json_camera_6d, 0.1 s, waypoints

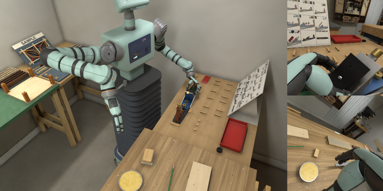R -106 113 914, 5 77 63, 28 60 -75, 81, tips 13 -10 103, 18 89 104, 3 90 105. L 357 -33 1615, -38 92 -8, -86 -32 39, 52, tips 14 -7 104, 20 -72 105, 5 -72 105. Base. Camera 1081, -5 -77 -63
{"right": {"position": [-0.106, 0.113, 0.914], "rotation": [0.960, -0.214, 0.183, 0.277, 0.598, -0.752], "gripper": 0.081, "thumb": [0.013, -0.010, 0.103], "index": [0.018, 0.089, 0.104], "middle": [0.003, 0.090, 0.105]}, "left": {"position": [0.357, -0.033, 1.615], "rotation": [-0.333, -0.219, -0.917, -0.864, -0.318, 0.390], "gripper": 0.052, "thumb": [0.014, -0.007, 0.104], "index": [0.020, -0.072, 0.105], "middle": [0.005, -0.072, 0.105]}, "base": [0.000, 0.000, 0.000]}

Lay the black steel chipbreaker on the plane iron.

{"right": {"position": [-0.106, 0.113, 0.914], "rotation": [0.960, -0.214, 0.183, 0.277, 0.599, -0.751], "gripper": 0.081, "thumb": [0.013, -0.010, 0.103], "index": [0.018, 0.089, 0.104], "middle": [0.003, 0.090, 0.105]}, "left": {"position": [0.353, -0.027, 1.615], "rotation": [-0.363, -0.150, -0.920, -0.888, -0.245, 0.390], "gripper": 0.038, "thumb": [0.015, -0.031, 0.101], "index": [0.019, -0.059, 0.104], "middle": [0.005, -0.061, 0.103]}, "base": [0.000, 0.000, 0.000]}
